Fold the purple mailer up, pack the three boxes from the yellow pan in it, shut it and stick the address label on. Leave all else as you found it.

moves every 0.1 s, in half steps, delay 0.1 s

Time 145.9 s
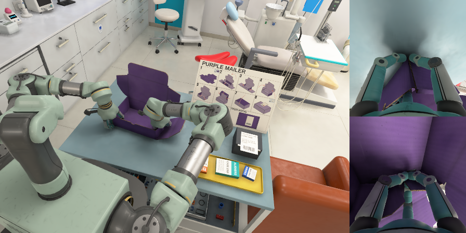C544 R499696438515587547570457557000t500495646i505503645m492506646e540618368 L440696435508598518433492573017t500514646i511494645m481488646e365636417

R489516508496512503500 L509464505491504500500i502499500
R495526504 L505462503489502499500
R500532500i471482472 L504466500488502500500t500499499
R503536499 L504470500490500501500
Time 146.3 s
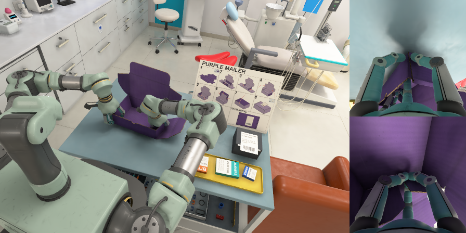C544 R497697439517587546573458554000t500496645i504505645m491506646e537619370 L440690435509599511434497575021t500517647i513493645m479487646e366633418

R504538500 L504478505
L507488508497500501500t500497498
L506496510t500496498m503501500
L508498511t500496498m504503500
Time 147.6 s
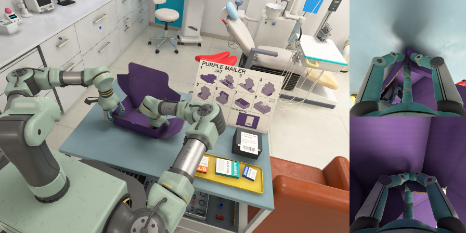C544 R497697439517587546573457553000t500497644i504505645m492507645e537619370 L441687437508599508434499575019t500516646i514492645m484489646e368631418

L507498508t500495498i497502499m504503498
L506498510
L506498510m504503498
L506498510t500494497i497502498
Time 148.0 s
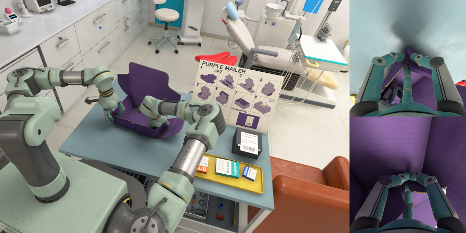C544 R497697439517587546573457553000t500497644i504505645m492507645e537619370 L441687438508599508434499575018t500516646i514492645m484490646e368631418

L507498508
Li496502498m504504498
Lt500494498m504504498
hold
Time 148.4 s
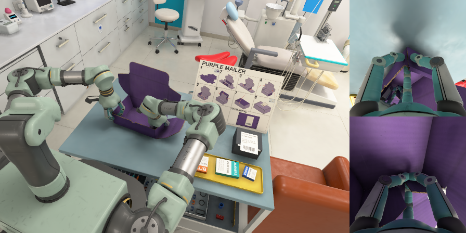C544 R497697439517587546573457553000t500497644i504505645m492508645e537619370 L441687439508599508434499575017t500515646i514492645m485490646e368631418

Lm504504498
Li496502498
hold
Lt500494497i495502498
L508498502500502500500t500505498i503498499m497500499
L510496503t500508498i506496500m495499499
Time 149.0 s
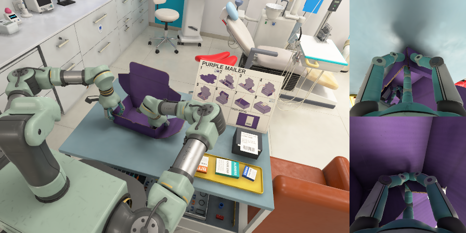C544 R497697439517587546573457553000t500497644i504505645m492508645e537619370 L441687439508599508434499575018t500516646i514492645m485490645e368631418

L511494504501504498500t500509499i508495501m493499500
L510494503499504497500t500507500i507495501m494497501
L509494505499504497500t500505501i504498502m496497502
L509494505498504499500
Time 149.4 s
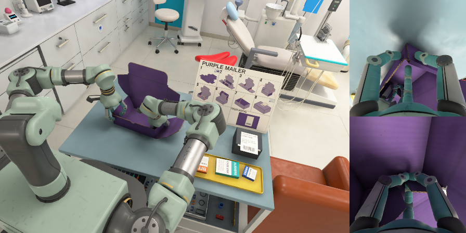C544 R497697439517587546573457553000t500497644i504505645m492508645e537619370 L443686439510599508436500577037t500527645i523487646m478488646e369631418

R504534497 L507494504498504499500t500501501
Lt500499501
hold
hold
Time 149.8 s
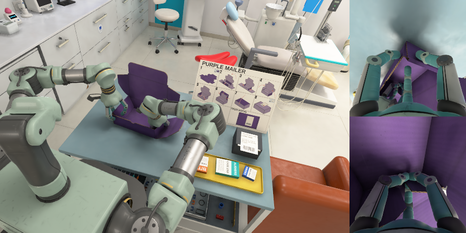C544 R497697439517587546573457553000t500497644i504505645m492508645e537619370 L443686440511599507437501578039t500528647i523487647m477487647e370630419

Lt500498500
Lt500498500
Lt500498500
Lt500498500
L503500502
L505500503
L504500505t500498499
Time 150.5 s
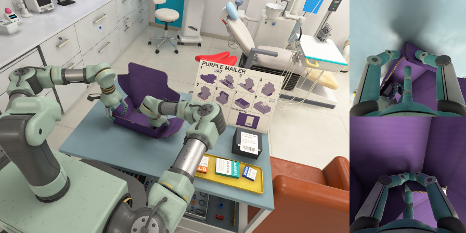C544 R497697439517587546573457553000t500497644i504505645m492508645e536619370 L443686440511599507437501578038t500527647i523487647m477487647e370630419

L505498507
L504498509
L506498510
Li498501499
